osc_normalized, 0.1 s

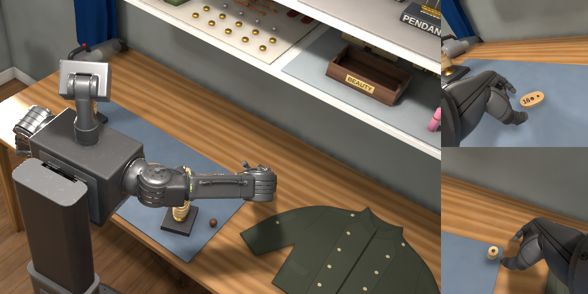R 604 -345 89, 13 35 -93, 94 -34 0, 25, tips 13 14 104, 13 65 105, 6 37 62, -9 34 56, -18 33 50. L 463 92 64, 28 -42 -87, -83 -55 0, 29, tips 13 -10 104, 13 -68 105, 5 -36 62, -8 -34 56, -17 -32 50. Base. Camera -753 -722 1596, 67 27 -70, 47 -87 11

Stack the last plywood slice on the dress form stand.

[0.000, 0.000, 0.000, 0.000, 0.000, 0.000, 0.38, 0.000, 0.000, 0.000, 0.000, 0.000, 0.000, 0.000, 0.000, 0.000, 0.000, 0.000, 0.000, 0.000, 0.000, 0.000, 0.021, -0.017, -0.014, 0.000, 0.000, 0.000, 0.27, 0.000, 0.000, 0.000, 0.000, 0.000, 0.000, 0.000, 0.000, 0.000, 0.000, 0.000, 0.000, 0.000, 0.000, 0.000, 0.000, 0.000, 0.000]
